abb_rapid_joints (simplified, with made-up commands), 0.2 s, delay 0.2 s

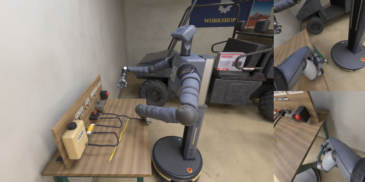R joints 47 44 -38 74 91 -79 22, 566 -232 75, -47 60 -64, 88 24 -42, 10, tips 17 29 107, 17 65 108, 7 44 74, -10 40 66, -21 39 60. L joints 55 71 -84 115 107 -56 -59, 329 226 -7, -19 1 -98, 4 100 0, 0, tips 18 -36 106, 19 -55 108, 6 -44 72, -10 -40 64, -21 -39 58. Torso joints 740. Base. Camera 375 1025 655, 4 -90 -44, -100 -3 -2
T_ROB_R: MoveAbsJ [46.9,43.6,-37.8,74.1,91.3,-79.4,22.1], v10, fine, tool0;
T_ROB_R: g_MoveTo 10.5;
T_ROB_R: Set_thumb [17.4,28.9,106.7];
T_ROB_R: Set_index [17.5,65.0,107.6];
T_ROB_R: Set_middle [6.6,43.8,73.9];
T_ROB_R: Set_ring [-9.7,40.0,66.1];
T_ROB_R: Set_little [-20.9,39.1,59.8];
T_ROB_L: MoveAbsJ [55.2,70.8,-83.9,115.5,106.9,-56.1,-59.2], v10, fine, tool0;
T_ROB_L: g_MoveTo 0.0;
T_ROB_L: Set_thumb [18.3,-35.5,106.1];
T_ROB_L: Set_index [18.6,-55.2,108.5];
T_ROB_L: Set_middle [6.2,-43.5,72.0];
T_ROB_L: Set_ring [-9.9,-40.4,64.3];
T_ROB_L: Set_little [-21.2,-39.1,58.0];
Set_torso [740.1];
Set_base [0.0,0.0,0.0];

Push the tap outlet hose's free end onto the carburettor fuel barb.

T_ROB_R: MoveAbsJ [46.9,43.6,-37.8,73.9,91.3,-79.4,22.0], v10, fine, tool0;
T_ROB_R: g_MoveTo 10.8;
T_ROB_R: Set_index [17.3,65.6,107.7];
T_ROB_R: Set_middle [6.6,43.9,74.1];
T_ROB_R: Set_ring [-9.8,40.0,65.5];
T_ROB_R: Set_little [-21.4,39.2,59.1];
T_ROB_L: MoveAbsJ [56.8,70.0,-82.9,116.8,107.5,-56.3,-51.0], v100, fine, tool0;
T_ROB_L: Set_thumb [19.4,-48.8,98.9];
T_ROB_L: Set_index [21.6,-41.2,99.4];
T_ROB_L: Set_middle [6.2,-43.6,67.7];
T_ROB_L: Set_ring [-9.9,-40.4,61.3];
T_ROB_L: Set_little [-21.0,-39.9,54.5];
Set_base [0.1,0.0,0.0];
